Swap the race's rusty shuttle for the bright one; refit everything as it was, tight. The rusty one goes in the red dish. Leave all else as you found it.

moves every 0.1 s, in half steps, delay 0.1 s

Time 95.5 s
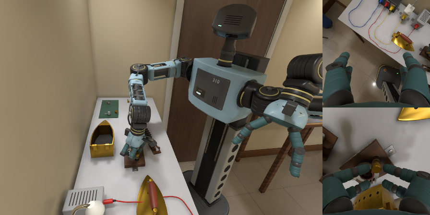C528 R478635388489599506452500412023t519481609i519520609m481519609r481480609e474566459 L566566325469590470426496567112t519566631i519434631m481434631r481566631e655541351

R520498516500650500500e503512497
R523498511500650500500e502514501
R524500507500650500500e502516501
R525498502500648500500e501516504
R524500496500648500500t500505500i500495500m500495500r500505500e501516504
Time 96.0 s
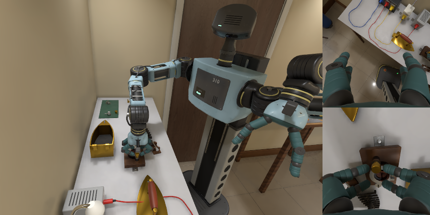C528 R482635390499599513400500496023t519481609i519520609m481519609r481480609e475568459 L566566325469590470426496567112t519566631i519434631m481434631r481566631e655541351

R523500493500648500500e499514506
R516498490500624500500t500505500i500495500m500495500r500505500
R511498493500582500500t500500499i500495500m500495500r500505500
Rt500500499i500501500m500496500r500505500
Rt500509494i500488491m500489492r500511492
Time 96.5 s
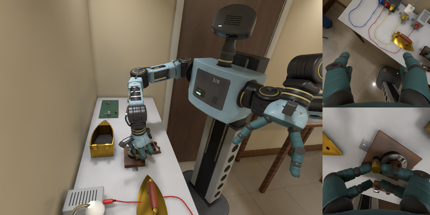C528 R486635389509599508435500576015t519484610i519515610m481514609r481486609e475571460 L566566325469590470426496567112t519566631i519434631m481434631r481566631e655541351

Rt500517487i500478479m500481480r500519481
Rt500520481i500474470m500479473r500521474
R499498504498492500500t500517485i500477475m500486485r500514486
R494498510498454500500t500516487i500477478m500487490r500513490
R489496513500410500500t500515489i500478480m500488492r500512492
